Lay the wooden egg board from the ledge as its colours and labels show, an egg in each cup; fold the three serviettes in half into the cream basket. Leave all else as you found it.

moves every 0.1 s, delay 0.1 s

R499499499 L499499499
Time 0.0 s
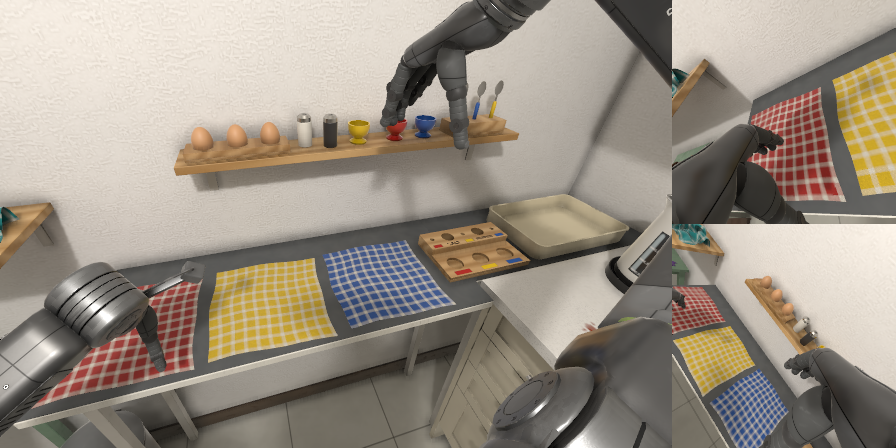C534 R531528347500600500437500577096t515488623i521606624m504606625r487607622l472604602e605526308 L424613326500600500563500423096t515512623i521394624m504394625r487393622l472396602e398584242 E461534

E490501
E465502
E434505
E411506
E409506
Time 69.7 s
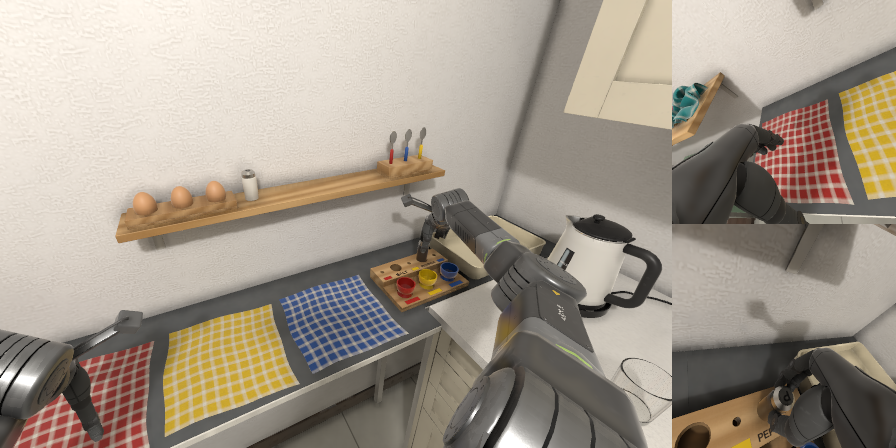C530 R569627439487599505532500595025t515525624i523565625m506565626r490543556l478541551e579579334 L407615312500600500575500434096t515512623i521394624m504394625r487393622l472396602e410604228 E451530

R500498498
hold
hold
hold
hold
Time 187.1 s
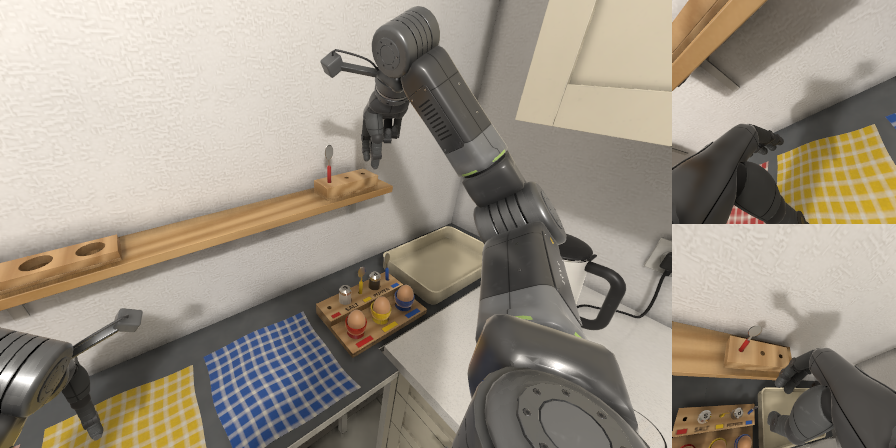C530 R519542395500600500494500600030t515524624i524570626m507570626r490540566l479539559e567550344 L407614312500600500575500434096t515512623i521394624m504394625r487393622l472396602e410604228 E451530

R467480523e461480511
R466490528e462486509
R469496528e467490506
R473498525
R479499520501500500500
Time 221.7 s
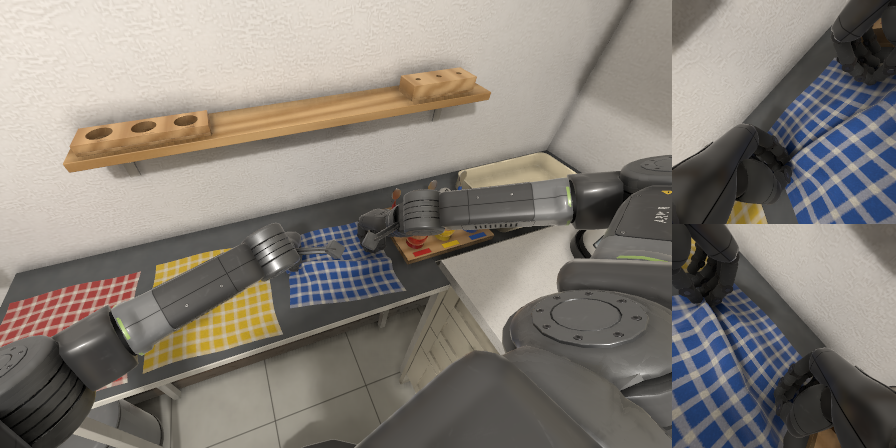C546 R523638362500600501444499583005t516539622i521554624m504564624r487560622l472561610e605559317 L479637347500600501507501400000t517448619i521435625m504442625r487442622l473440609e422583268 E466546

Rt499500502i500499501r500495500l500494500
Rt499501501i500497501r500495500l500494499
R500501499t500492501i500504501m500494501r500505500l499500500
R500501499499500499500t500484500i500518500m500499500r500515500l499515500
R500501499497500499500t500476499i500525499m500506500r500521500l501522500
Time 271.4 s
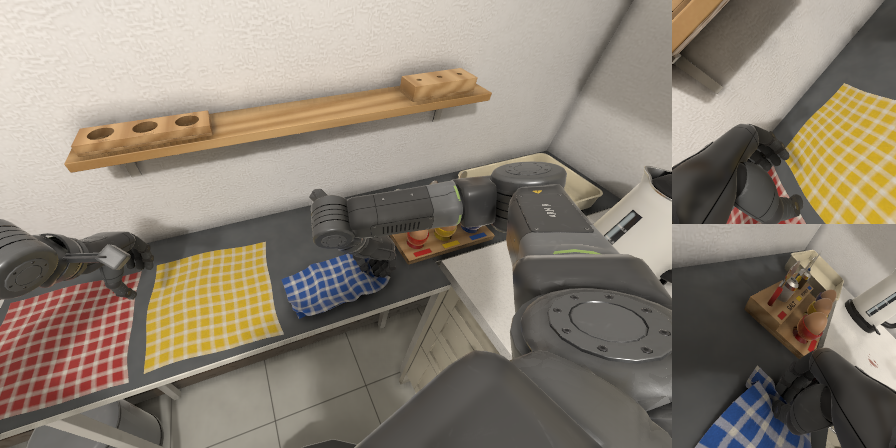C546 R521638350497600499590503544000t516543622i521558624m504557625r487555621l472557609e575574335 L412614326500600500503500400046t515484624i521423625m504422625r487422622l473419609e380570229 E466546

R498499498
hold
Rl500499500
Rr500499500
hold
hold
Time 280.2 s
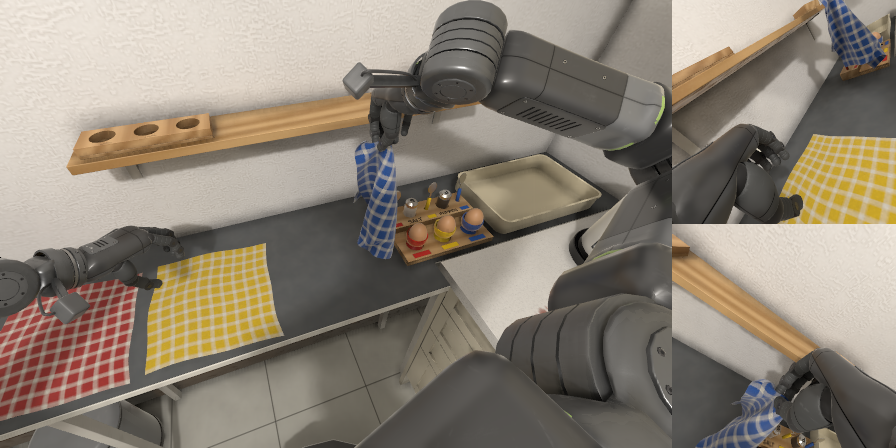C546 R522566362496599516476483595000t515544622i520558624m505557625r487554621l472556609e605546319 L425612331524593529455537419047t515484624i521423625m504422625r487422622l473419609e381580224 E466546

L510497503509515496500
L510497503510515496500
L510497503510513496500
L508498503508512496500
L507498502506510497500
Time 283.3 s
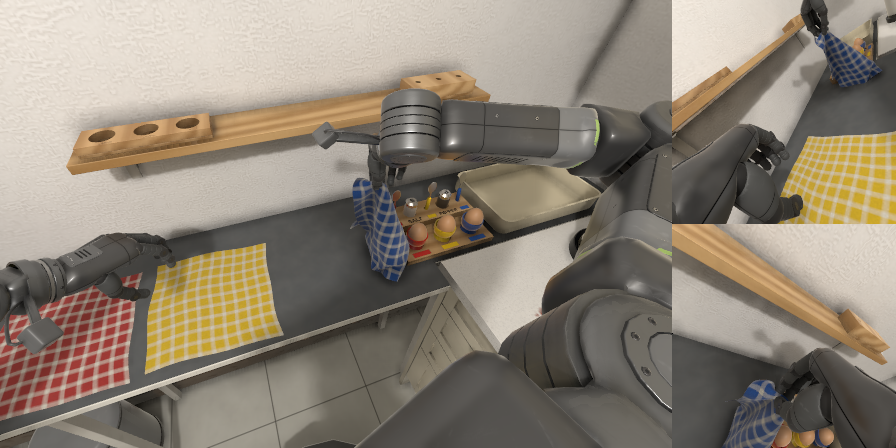C546 R520589360500599511508489599000t515544622i520558624m505557625r487554621l472556609e597547327 L424607322517594529452534419047t515484624i521423625m504422625r487422622l473419609e377574216 E466546

R485519493498509500500e474498518
R485518493498509500500e475500517
R485519492498510500500
R485519492498509500500
R484519493498508501500
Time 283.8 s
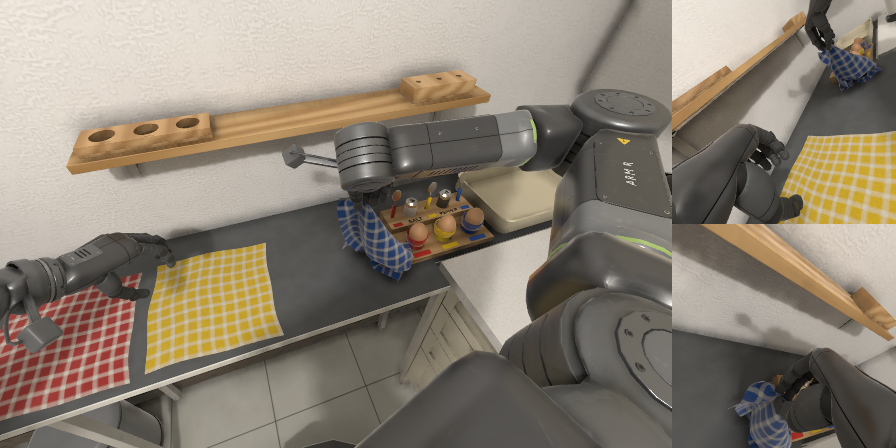C546 R513598357502600508523492597000t515544622i520558624m505557625r487554621l472556609e587547334 L424607322517594529452534419047t515484624i521423625m504422625r487422622l473419609e377574216 E466546

R484519493498507501500
R484518492498506501500
R484518492498505501500
R484518492498504501500
R484518492498505500500
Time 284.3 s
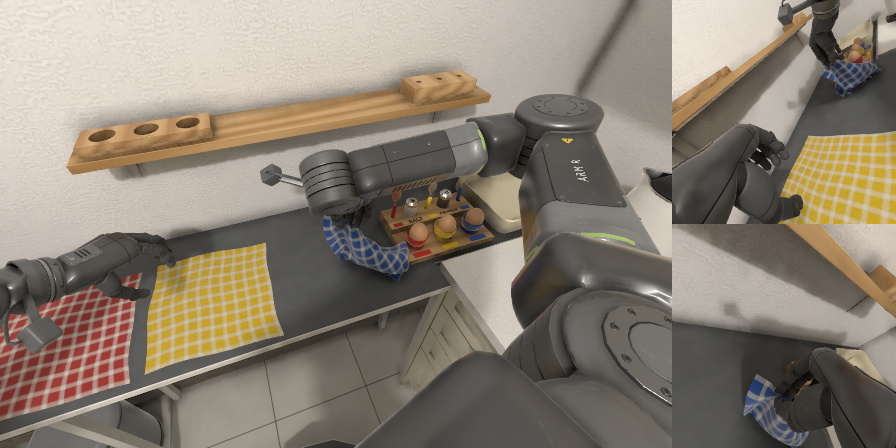C546 R505608354501600504534496594000t516544622i520558624m505557625r487554621l472556609e574551339 L424607322518594529452534419047t515484624i521423625m504422625r487422622l473419609e377574216 E466546

R484517492499505500500
R483518492498505501500e476507506
R483517492498505501500
R483517492499504501500
R483518492499503501500
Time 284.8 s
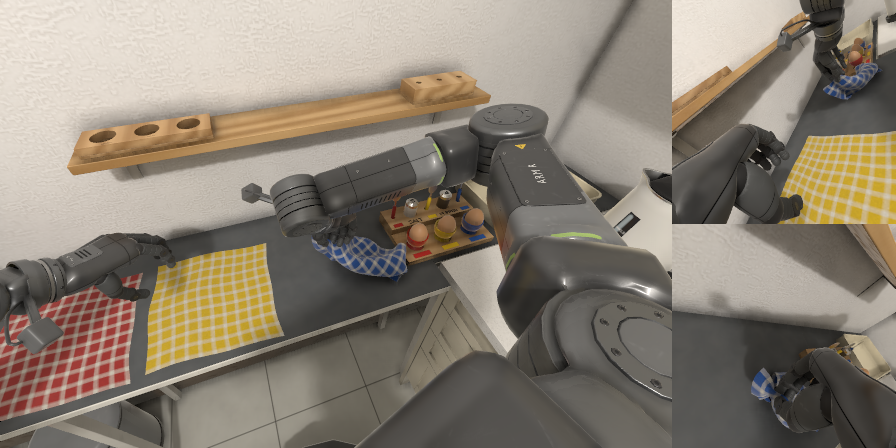C546 R496619350500600501542499591000t516544622i520558624m505557625r487554621l472556609e560557343 L424607322518594529452534419047t515484624i521423625m504422625r487422622l473419609e377575216 E466546

R483518492499503501500
R483517493500502500500
R483517492500502500500
R483516492
R484515493500502500500
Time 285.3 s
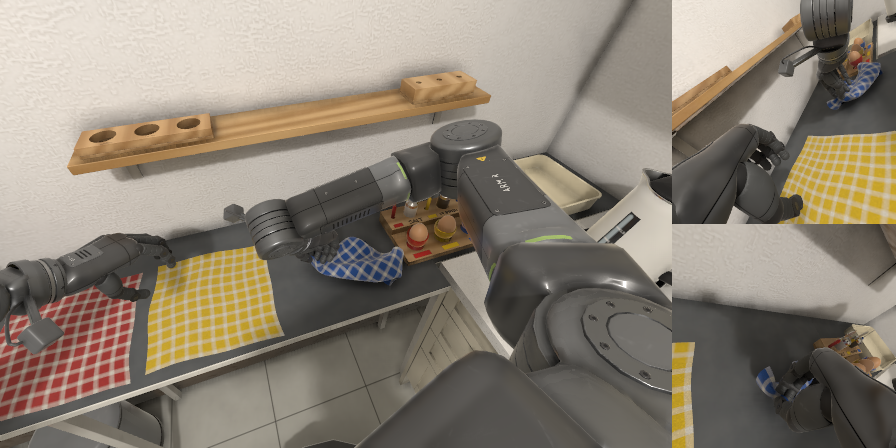C546 R487628347500600500546500589000t516544622i520558624m505557625r487554621l472556609e549563343 L424607322518594529452534419047t515484624i521423625m504422625r487422622l473419609e377575216 E466546

R487513494
R489511495
R491508495501501501500
R493506496e489503499
R496504497500501500500e492500500
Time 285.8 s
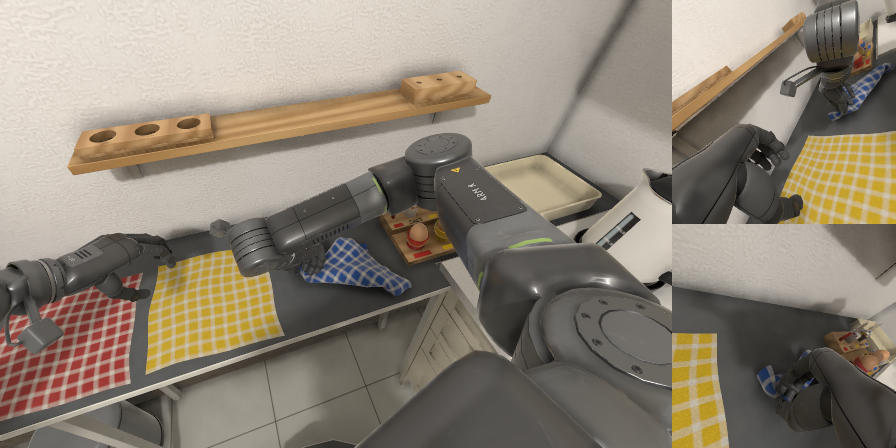C546 R481634344500600501548500588000t516544622i520558624m505557625r487554621l472556609e542567343 L424607322518594529452534419047t515484624i521423625m504422625r487422622l473419609e377575216 E466546

R498501499
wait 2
R501499499
hold
L502499499
R502499500
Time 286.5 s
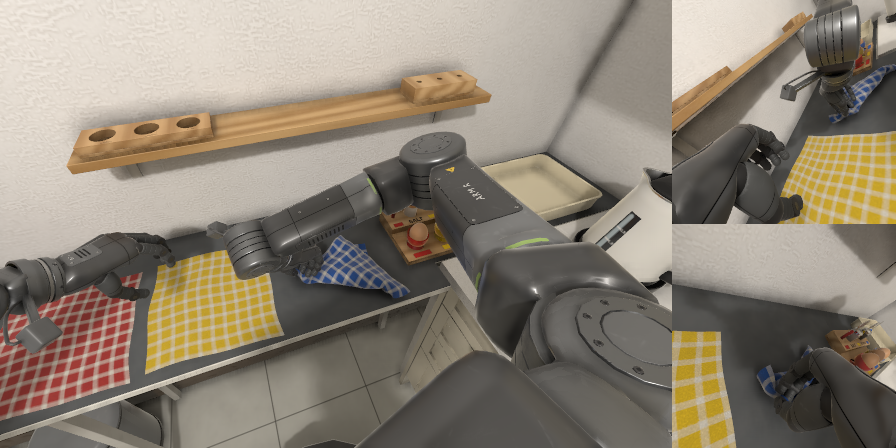C546 R480634344500600500548500588000t516544622i520558624m505557625r487554621l472556609e541567343 L424607322518594529452534419047t515484624i521423625m504422625r487422622l473419609e377574216 E466546

hold
hold
hold
R499498498
R497497497t501502499i500499500m500500499r500504501l500504500
R495495496t500490502i501506501m499507501r500510500l499510501
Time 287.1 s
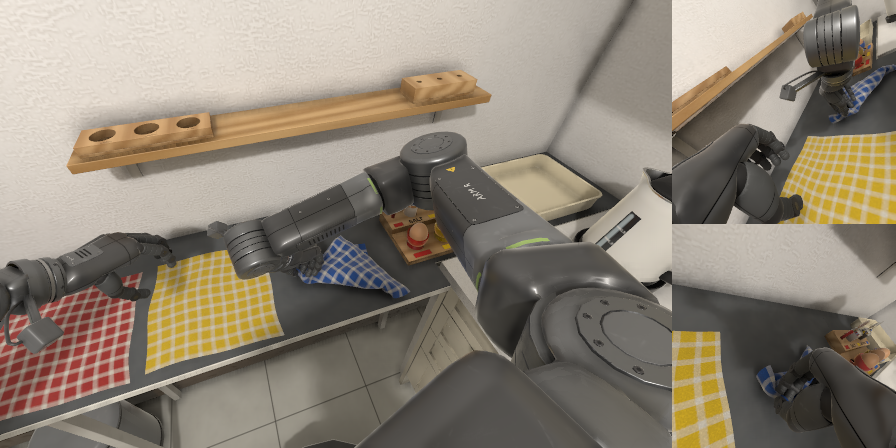C546 R480634344500600500548500588000t516543622i520558624m505557624r487555622l472557609e541567343 L425607322518594529452534419047t515484624i521423625m504422625r487422622l473419609e377574216 E466546

R495494495500499500500t499482502i501511501m499512501r500511500l500511500
R495490495500497500500t499482502m500511501r500510500l500508500
R496486496500496500500r500507500l501507499
R497482497500495501500l501505500e498484502
R499480497500495501500t500499500r500502500e500478503
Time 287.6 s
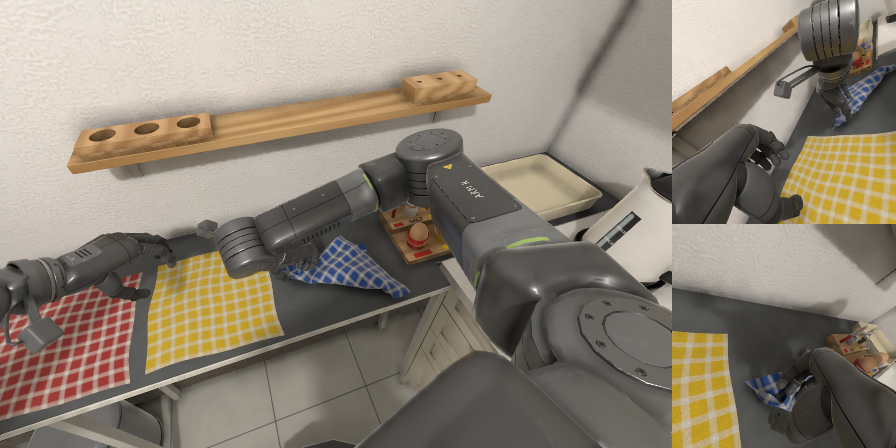C546 R478629342500600500544500590030t515524624i521569625m504569625r487569622l472571609e539564343 L425607322518594529452534419047t515484624i521423625m504422625r487422622l473419609e377574216 E466546

R505480498500494500500e506479503
R512483500500493500500e516483503 L501500499
R517488502500490500500
R520492504500488500500 L502499500
R526493506500486500500 L506499502499499501500
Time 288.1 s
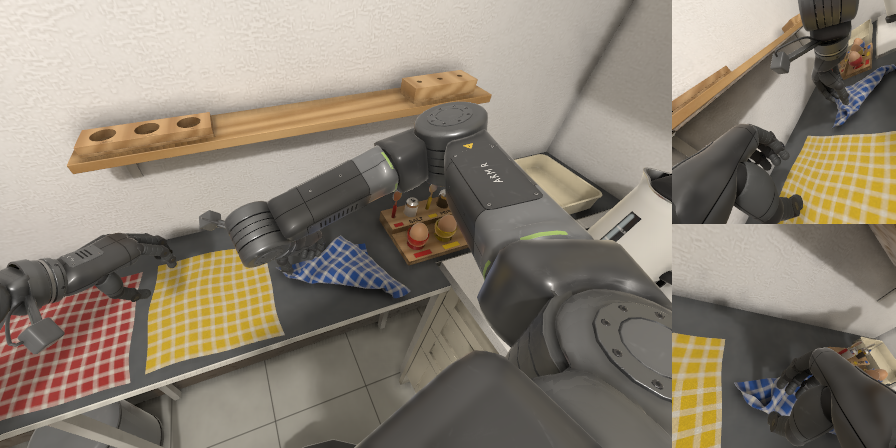C546 R483622343500600500530500595030t515524624i521569625m504569625r487569622l473572609e548555344 L425607322518594529452534419047t515484624i521423625m504422625r487422622l473419609e377574216 E466546

R532493508500485500500 L511499504498497501500
R535492509500485500500 L519499506496495501500e503495516
R536492509500485500500 L524500509495494502500e505495522
R535492508500485500500 L530500512494492502500
R536492508500484500500 L534500514493490503500
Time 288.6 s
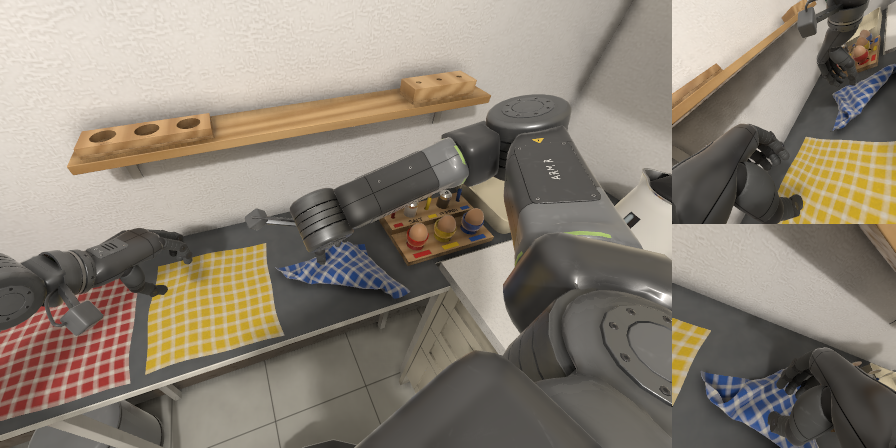C546 R499619347500600500504500600030t515524624i521569625m504569625r487569622l473572609e574552340 L434608326513596524459527413047t515484624i521423625m504422625r487422622l473419609e379573225 E466546

R535492509500484500500 L537500515493490503500
R535492509500485500500 L538500515493490503500
R535492508500485500500 L537501515493490502500
R534491508500485500500 L536501515492489502500
R531492507501486500500 L535501514492490503500
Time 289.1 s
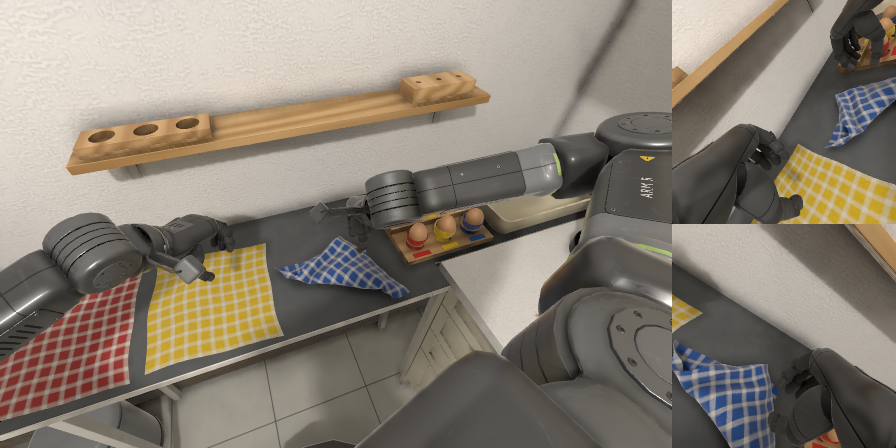C546 R517615352500600500477500597030t515524624i521569625m504569625r487569622l473572609e601551323 L452609334505599512475513404047t515484624i521423625m504422625r487422622l473419609e390574246 E466546

R527493506501488500500 L535500514493490503500e532492540
R522494504500490500500 L531500512494491503500
R518494504500492500500 L526500510495493502500
R513495503500494500500 L519500507496495501500
R509496502500495500500 L513500505497496501500
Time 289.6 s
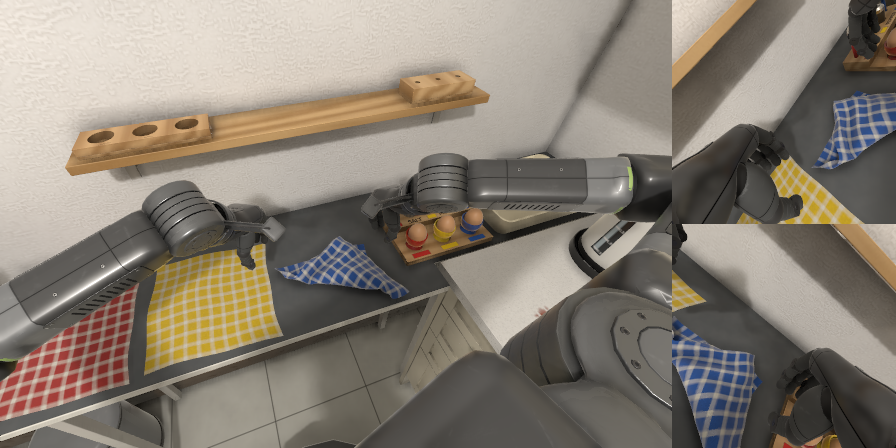C546 R527613355499600500461500592030t515524624i521569625m504569625r487569622l473572609e611552311 L465610339500600502487502401047t515484624i521423625m504422625r487422622l473419609e402572260 E466546

R504498500 L506499502
L502499500
hold
hold
hold
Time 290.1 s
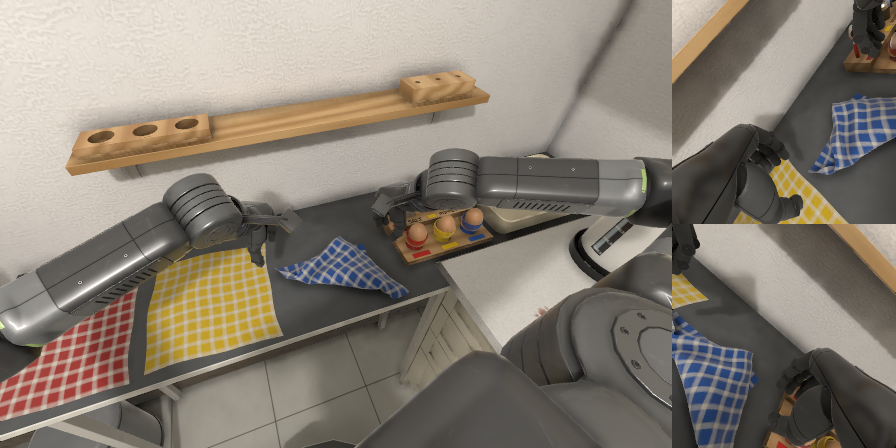C546 R529612355499600500458500591030t515524624i521569625m504569625r487569622l473572609e614552307 L468610340500600500490500401047t515484624i521423625m504422625r487422622l473419609e406571263 E466546

hold
R499499499 L498499499
hold
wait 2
E502502
E514518
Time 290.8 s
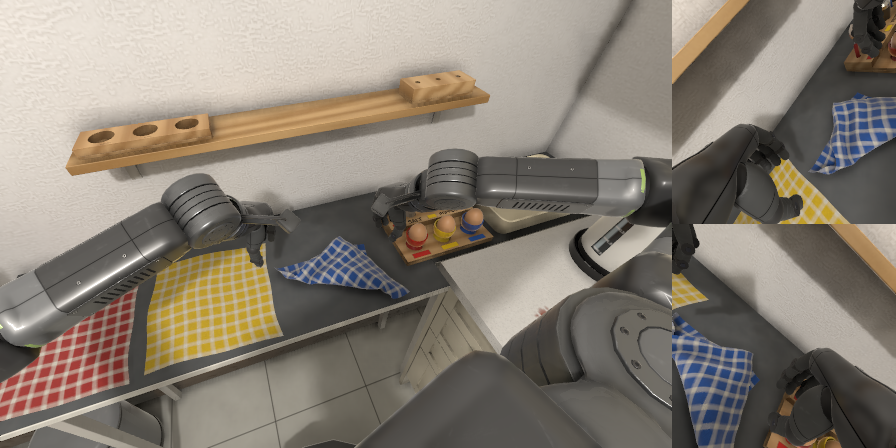C546 R529612355499600500459500591030t515524624i521569625m504569625r487569622l473572609e614552307 L468610340500600500490500401047t515484624i521423625m504422625r487422622l473419609e406571263 E466546

E534546
E554573
E563584
E554572
hold
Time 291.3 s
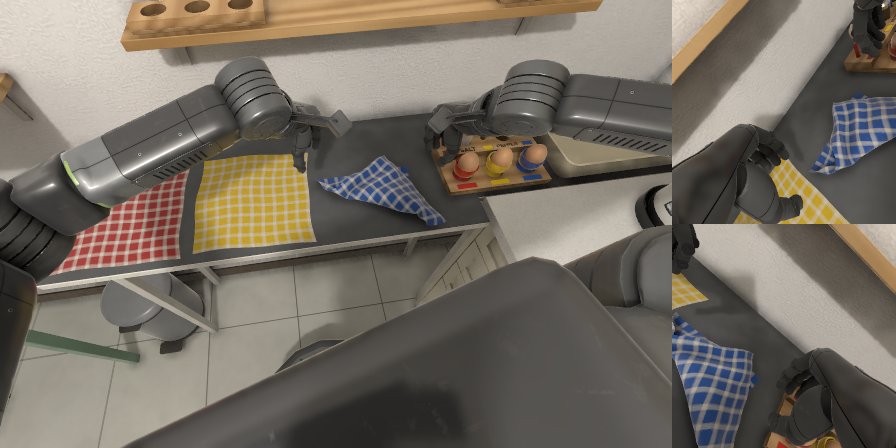C565 R559606351499600500482500598030t515524624i521569625m504569625r487569622l473572609e630546284 L496603351500600500466500406047t515484624i521423625m504422625r487422622l473419609e418565291 E480565

hold
hold
hold
hold
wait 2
L502501500t500495500i500504500m500504500r500505500l500503500
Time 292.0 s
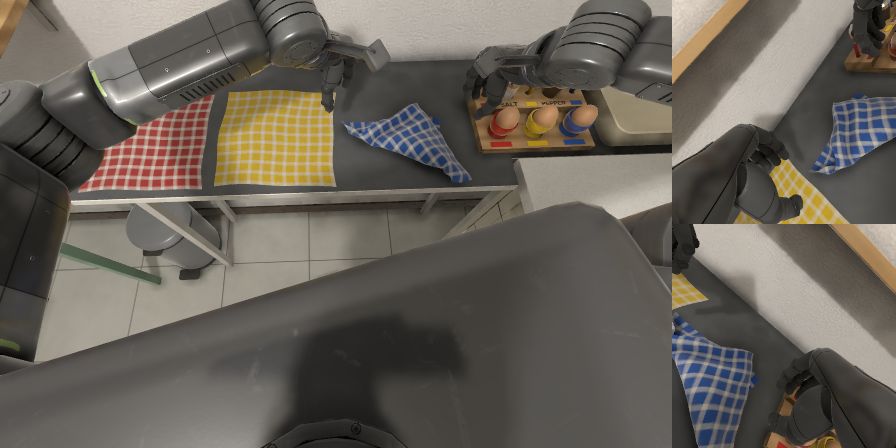C569 R566605349499600500487500599030t515524624i521569625m504569625r487569622l473572609e632544278 L503602353500600500461500408047t515484624i521423625m504422625r487422622l473419609e421564297 E483569

L505502500500501500500t500489500i500510500m500510500r500511500l500509500
L509505501t500488500i500511500m500512500r500513500l500511500
R499499499 L512507502500502500500t500489500i500511500m500512500r500508500l500511500
L516509503500503499500t500498500i500501500m500501500r500504500
L519510503500504499500t501493498i500504499m500501499r500503500l500505500
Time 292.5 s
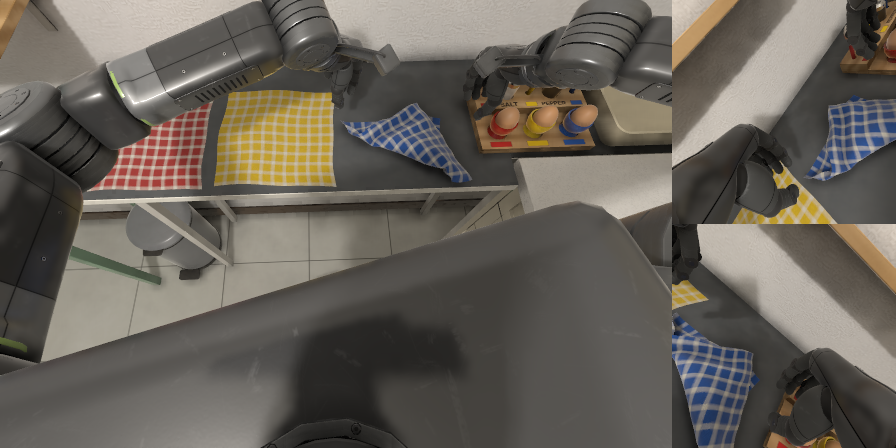C569 R566605349499600500487500599030t515524624i521569625m504569625r487569622l473572609e632544278 L508605354500600500458500409020t515470624i521436625m504436625r487435622l473433610e426565298 E483569

L520511503500503500500t500497500i500503500m500502500
L521512504501503500500t500498500i500502500m500502500e520496506
L521512504501503500500t500494498i500503499m500503499e517490506
L520511504500504500500t500501500i500500501m501500500e519493505
L520511503500504500500t500496499i500502500m500501500
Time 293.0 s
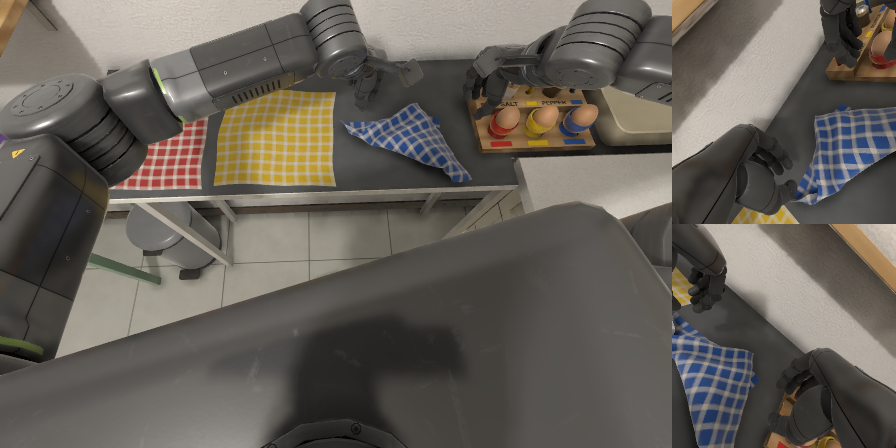C569 R565605349499600500487500599030t515524624i521569625m504569625r487569622l473572609e632544278 L518611356500600500454500411011t515465623i521439624m504438624r487438622l473436610e433564300 E483569

L519511504500503499500t501493498i500504499m500502500
L520511504501503499500t500502501i500501500m500500501
L520511504500504500500t500499500i500502500m500501500
L518513503500504500500t499506502i500498501m500500501
L515515502
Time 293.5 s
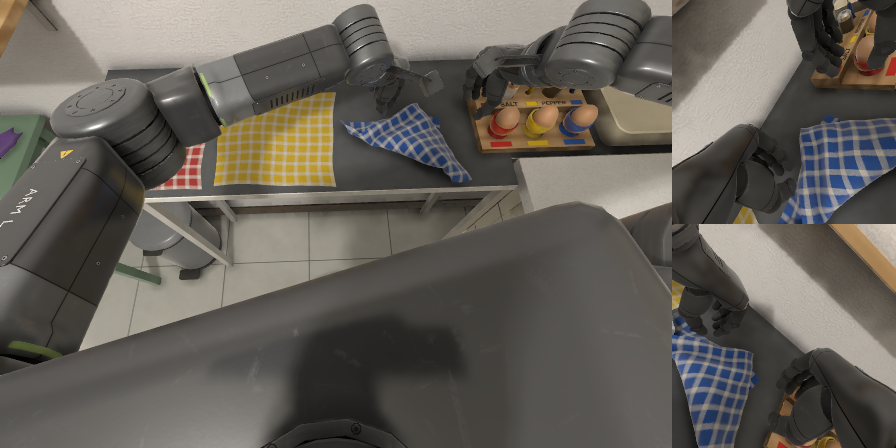C569 R565605349499600500487500599030t515524624i521569625m504569625r487569622l473572609e632544278 L528617359500600500448499415008t515463623i521441625m504439625r487438622l473436610e444566301 E483569

L510517501501501499500
L505516500i500499500
L501515500m500500499
L501512499500500500500
L500509499
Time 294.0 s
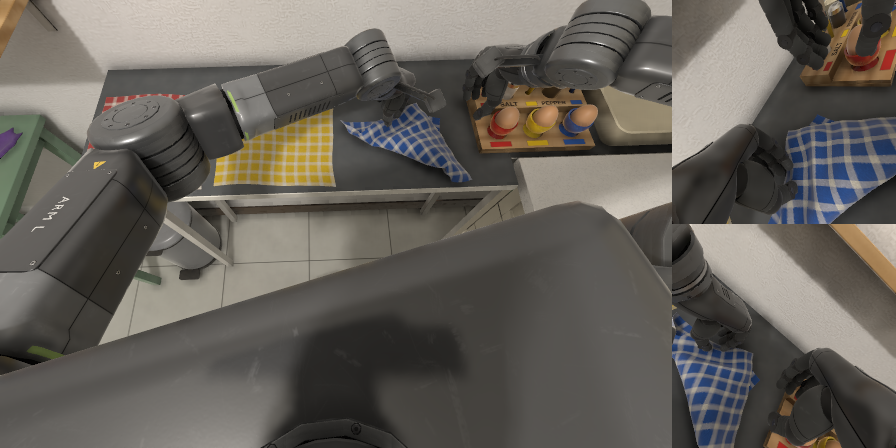C569 R565605349499600500487500599030t515524624i521569625m504569625r487569622l473572609e632544279 L532626360500600500446500416013t515467624i521439625m504439625r487438622l473436610e450571299 E483569

L500506499
L499503499
hold
hold
hold
hold
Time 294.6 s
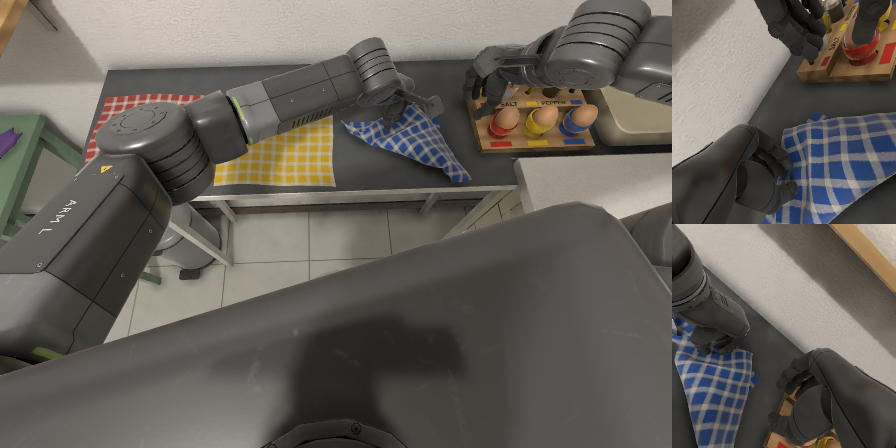C569 R565605349499600500487500599030t515524624i521569625m504569625r487569622l473572609e632544279 L532628359500600500446500416013t515467624i521439625m504439625r487438622l473436610e450572299 E483569

hold
L499500499
hold
L499501499
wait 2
L500500499
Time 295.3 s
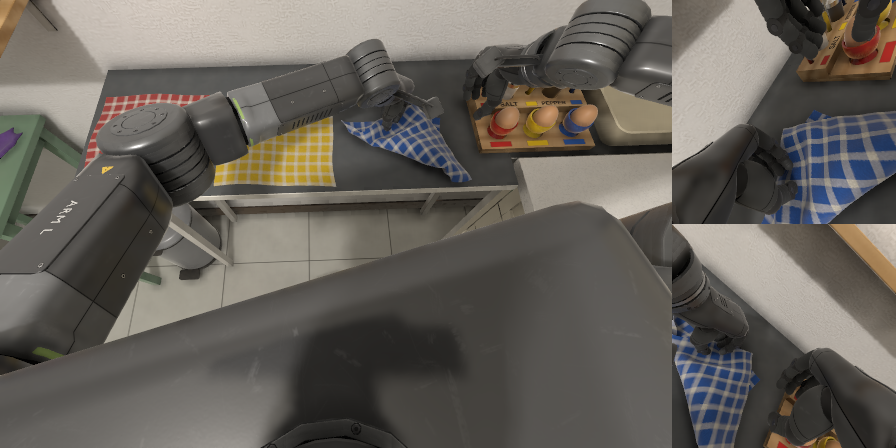C569 R565605349499600500487500599030t515524624i521569625m504569625r487569622l473572609e632544279 L532629359500600500446500416013t515467624i521439625m504439625r487438622l473436610e450572299 E483569

hold
L499501499
hold
hold
L499500499
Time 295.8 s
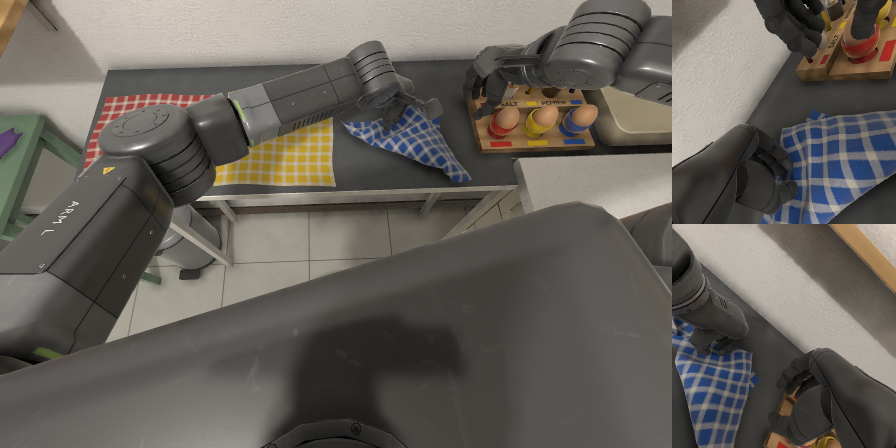C569 R565605349499600500487500599030t515524624i521569625m504569625r487569622l473572609e632544279 L532630359500600500446500416013t515467624i521439625m504439625r487438622l473436610e451573299 E483569

L499501499
hold
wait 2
L498499499
L496500498
L493500496500499500500
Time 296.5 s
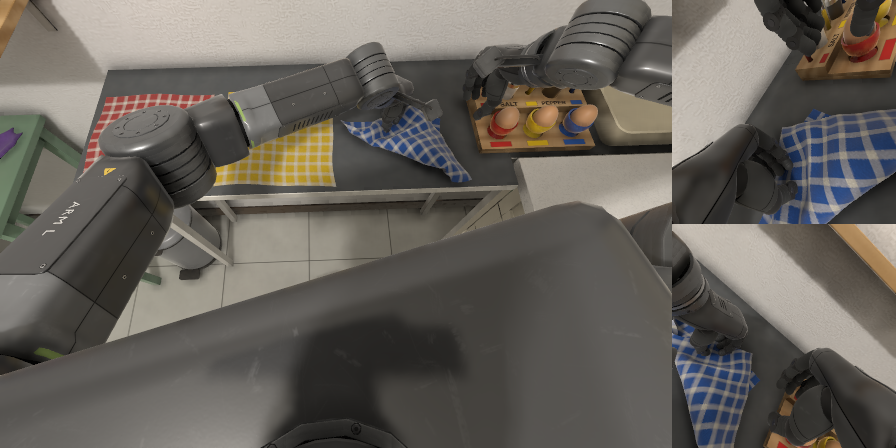C569 R565605349499600500487500599030t515524624i521569625m504569625r487569622l473572609e632544279 L532630359500600500446500416013t515467624i521439625m504439625r487438622l473436610e450573299 E483569

L490501495500497500500
L489501494500497500500
L488501494500497500500
L488501494500497500500
L488501494500497500500
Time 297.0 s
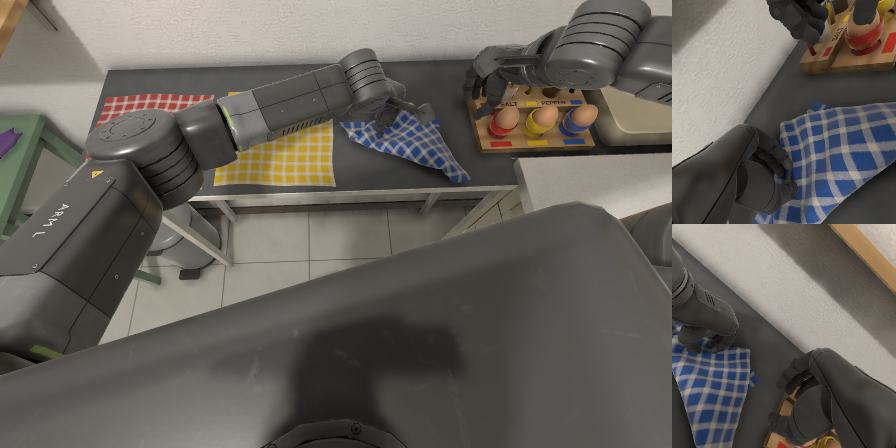C569 R565605349499600500487500599030t515524624i521569625m504569625r487569622l473572609e632544279 L528631357501600500450501413014t515467624i521439625m504439625r487438622l473436610e444574298 E483569

L488500494500497501500
L488500494500497501500
L489500493500497500500m500500501
L489500493500497500500
L489500493499497500500
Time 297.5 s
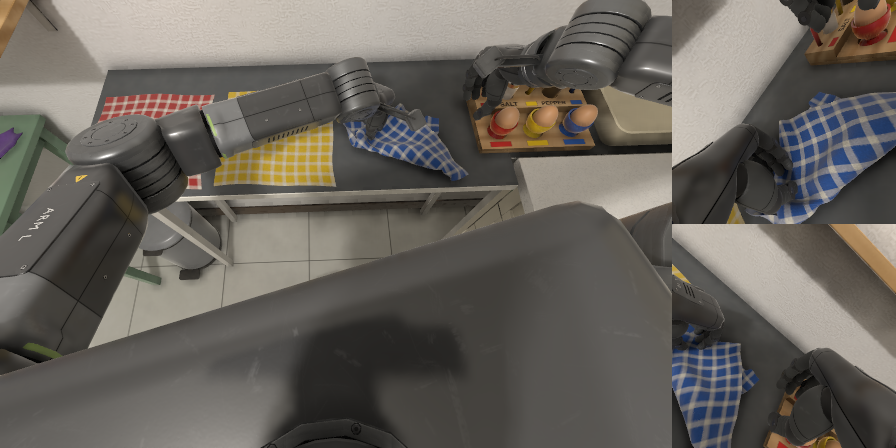C569 R565605349499600500487500599030t515524624i521569625m504569625r487569622l473572609e632544279 L522631354500600501455501411014t515467624i521439625m504439625r487438622l473436610e439576297 E483569

L489501492499497500500
L490500492500496500500
L490500491500496500500
L490501491500496500500
L490501491499496500500
